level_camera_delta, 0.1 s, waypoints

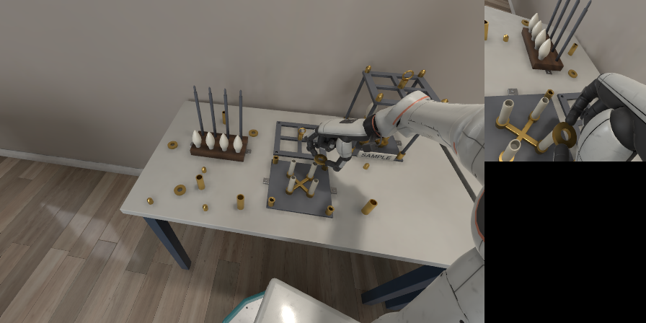R 263 555 480, -9 100 -4, -62 -2 78, 20, tips 24 38 155, 24 94 156, 9 64 89, -14 61 80, -31 59 73. Base. Head 27 49. Camera 1487, 0 76 65, 100 0 0

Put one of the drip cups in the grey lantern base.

R487511504500497501485t501508498i501493498m500500500r500500500l501500500 B500500500
